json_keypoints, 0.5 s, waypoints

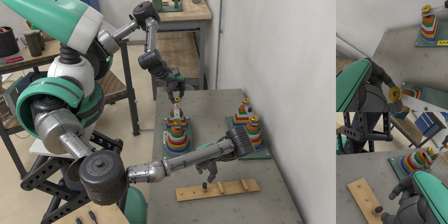R 502 -274 905, 0 0 -100, -57 82 0, 15, tips 15 26 124, 15 68 125, 6 43 74, -10 40 66, -21 39 59. L 425 54 984, 2 -2 -100, -69 -72 0, 13, tips 15 -26 124, 15 -64 125, 6 -44 63, -10 -42 56, -22 -41 51. Base. Camera 423 -850 1531, -3 83 -56, 100 1 -5
{"right": {"points": [501.7, -274.4, 1024.7, 512.4, -288.5, 904.7, 492.2, -259.7, 904.7], "thumb": [15.1, 25.5, 124.2], "index": [15.2, 68.0, 125.4], "middle": [6.4, 43.2, 74.2], "ring": [-9.7, 40.3, 66.1], "little": [-21.4, 39.3, 59.4]}, "left": {"points": [423.3, 55.7, 1103.7, 413.7, 41.6, 983.7, 436.9, 65.7, 983.7], "thumb": [15.1, -25.9, 123.8], "index": [15.1, -64.5, 124.7], "middle": [6.2, -44.4, 62.7], "ring": [-10.3, -42.1, 56.3], "little": [-21.7, -40.9, 51.5]}, "base": [0.0, 0.0, 0.000]}

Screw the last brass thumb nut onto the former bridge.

{"right": {"points": [501.4, -271.4, 1024.3, 512.4, -285.5, 904.3, 491.4, -256.7, 904.3], "thumb": [14.9, 25.1, 124.8], "index": [15.0, 68.3, 125.4], "middle": [6.3, 43.3, 74.1], "ring": [-9.8, 40.3, 65.6], "little": [-21.0, 39.5, 59.4]}, "left": {"points": [423.2, 63.8, 1100.3, 418.2, 55.3, 980.3, 431.2, 70.5, 980.3], "thumb": [15.9, -41.5, 119.8], "index": [17.5, -48.5, 119.6], "middle": [6.1, -44.4, 62.7], "ring": [-10.5, -42.3, 55.8], "little": [-21.3, -40.9, 51.6]}, "base": [0.0, 0.1, 0.000]}
